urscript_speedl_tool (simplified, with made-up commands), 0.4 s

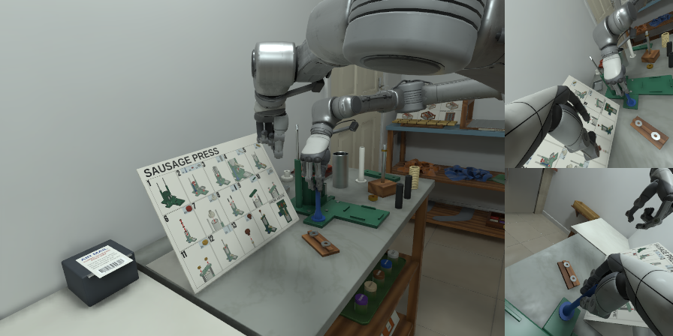R 168 341 887, -2 100 -5, -56 -6 -83, 3, tips 17 39 134, 26 59 136, 6 58 135, -11 47 60. L 43 201 736, 0 100 0, 10 0 -100, 11, tips 17 -31 122, 18 -70 123, 7 -47 80, -11 -43 71. Base. Camera 1202, -2 30 96, 100 7 0

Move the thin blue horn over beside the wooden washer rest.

right: speedl(in_tool([0.000, 0.000, 0.007, 0.00, 0.00, 0.00]), a=5)
right: rq_move(255)
right: set_thumb([0.000, -0.003, 0.000])
right: set_index([0.000, 0.000, 0.000])
right: set_middle([0.000, 0.000, 0.000])
right: set_ring([0.000, 0.000, 0.000])
left: speedl(in_tool([0.000, 0.000, 0.000, 0.00, 0.00, 0.00]), a=5)
left: rq_move(229)
left: set_thumb([0.000, 0.000, 0.000])
left: set_index([0.000, 0.000, 0.000])
left: set_middle([0.000, 0.000, 0.000])
left: set_ring([0.000, 0.000, 0.000])
set_base([0.000, 0.000, 0.000])
